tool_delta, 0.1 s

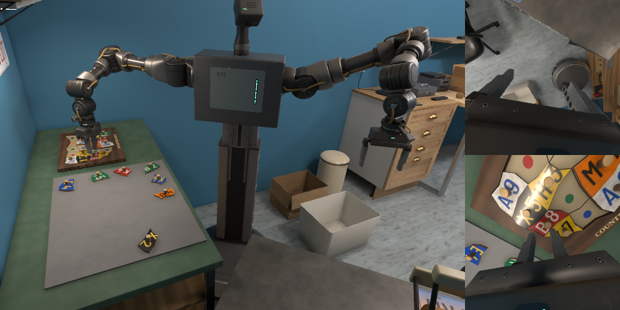R -628 650 1247, 0 100 0, 26 0 97, 30. L 510 460 856, 0 100 0, -99 0 16, 110. Base. Camera 718, 2 46 89, 100 -4 0

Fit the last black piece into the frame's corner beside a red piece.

R444457501500500484500 L500500501500500500500 B500500500
